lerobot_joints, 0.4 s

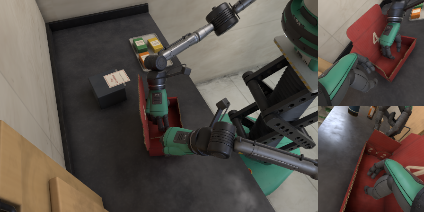R joints 56 -1 -46 51 64 -69 -44, 536 91 18, -15 3 -99, 24 97 -1, 29, tips 15 24 124, 24 69 126, 6 68 124, -10 40 66, -21 40 60. L joints 44 61 -42 99 80 -56 -3, 524 239 106, -9 -17 -98, -86 51 -1, 22, tips 15 -28 124, 24 -65 125, 6 -65 125, -10 -40 66, -22 -39 60. Torso joints 248. Base. Camera 632 571 743, -9 -61 -79, -99 15 0
{"right_j1.pos": 56.1, "right_j2.pos": -1.2, "right_j3.pos": -45.9, "right_j4.pos": 50.9, "right_j5.pos": 63.7, "right_j6.pos": -69.1, "right_j7.pos": -44.3, "right_grip.pos": 30, "right_thumb_x.pos": 15.0, "right_thumb_y.pos": 24.5, "right_thumb_z.pos": 124.2, "right_index_x.pos": 23.8, "right_index_y.pos": 69.4, "right_index_z.pos": 125.5, "right_middle_x.pos": 6.1, "right_middle_y.pos": 67.7, "right_middle_z.pos": 124.4, "right_ring_x.pos": -9.9, "right_ring_y.pos": 40.2, "right_ring_z.pos": 66.1, "right_little_x.pos": -21.3, "right_little_y.pos": 39.6, "right_little_z.pos": 59.6, "left_j1.pos": 43.7, "left_j2.pos": 60.6, "left_j3.pos": -42.0, "left_j4.pos": 99.1, "left_j5.pos": 80.0, "left_j6.pos": -55.7, "left_j7.pos": -3.1, "left_grip.pos": 23, "left_thumb_x.pos": 15.5, "left_thumb_y.pos": -28.2, "left_thumb_z.pos": 124.2, "left_index_x.pos": 23.7, "left_index_y.pos": -65.4, "left_index_z.pos": 125.4, "left_middle_x.pos": 6.3, "left_middle_y.pos": -65.2, "left_middle_z.pos": 124.7, "left_ring_x.pos": -9.9, "left_ring_y.pos": -40.1, "left_ring_z.pos": 66.3, "left_little_x.pos": -21.6, "left_little_y.pos": -39.1, "left_little_z.pos": 60.0, "t1.pos": 248.2, "forward.pos": 0.0, "left.pos": 0.0, "turn_left.pos": 0.0}

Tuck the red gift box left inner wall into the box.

{"right_j1.pos": 52.9, "right_j2.pos": 1.5, "right_j3.pos": -47.8, "right_j4.pos": 57.7, "right_j5.pos": 59.9, "right_j6.pos": -65.9, "right_j7.pos": -42.7, "right_grip.pos": 38, "right_thumb_x.pos": 14.9, "right_thumb_y.pos": 24.4, "right_thumb_z.pos": 124.2, "right_index_x.pos": 24.1, "right_index_y.pos": 69.9, "right_index_z.pos": 125.7, "right_middle_x.pos": 7.1, "right_middle_y.pos": 84.0, "right_middle_z.pos": 130.5, "right_ring_x.pos": -9.9, "right_ring_y.pos": 40.3, "right_ring_z.pos": 66.2, "right_little_x.pos": -21.3, "right_little_y.pos": 38.6, "right_little_z.pos": 59.6, "left_j1.pos": 48.6, "left_j2.pos": 55.0, "left_j3.pos": -45.0, "left_j4.pos": 92.5, "left_j5.pos": 86.6, "left_j6.pos": -61.3, "left_j7.pos": -24.4, "left_grip.pos": 23, "left_thumb_x.pos": 15.4, "left_thumb_y.pos": -27.6, "left_thumb_z.pos": 124.1, "left_index_x.pos": 23.9, "left_index_y.pos": -64.9, "left_index_z.pos": 125.5, "left_middle_x.pos": 6.3, "left_middle_y.pos": -65.3, "left_middle_z.pos": 124.8, "left_ring_x.pos": -10.0, "left_ring_y.pos": -40.2, "left_ring_z.pos": 65.6, "left_little_x.pos": -21.3, "left_little_y.pos": -39.0, "left_little_z.pos": 59.5, "t1.pos": 247.7, "forward.pos": 0.0, "left.pos": 0.1, "turn_left.pos": 0.0}
